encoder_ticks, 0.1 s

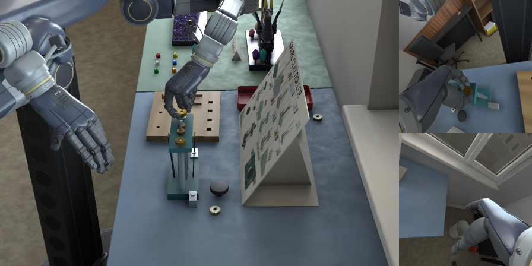R joints 93 93 -41 91 95 -102 1, 362 -470 387, 0 0 -100, 100 0 0, 96, tips 15 -12 123, 21 106 124, 4 106 125, -13 107 122, -28 104 102. L joints 35 88 -83 109 118 -73 -51, 308 17 183, 0 0 -100, 54 84 1, 18, tips 16 -31 124, 24 -63 125, 6 -64 125, -10 -42 56, -22 -42 51. Torso joints 547. Base. Camera 1014 -1256 1100, -38 73 -56, 90 44 -3
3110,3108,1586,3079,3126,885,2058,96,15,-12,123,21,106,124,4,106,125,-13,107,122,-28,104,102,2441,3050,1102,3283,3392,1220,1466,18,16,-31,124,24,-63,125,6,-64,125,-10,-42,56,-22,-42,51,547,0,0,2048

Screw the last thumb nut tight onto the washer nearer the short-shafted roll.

3110,3108,1586,3078,3127,884,2057,96,15,-12,123,21,106,124,4,106,125,-13,107,122,-28,104,102,2320,3036,1115,3153,3455,1037,1204,3,13,-44,120,23,-57,123,6,-57,122,-11,-42,56,-21,-41,51,546,0,0,2048
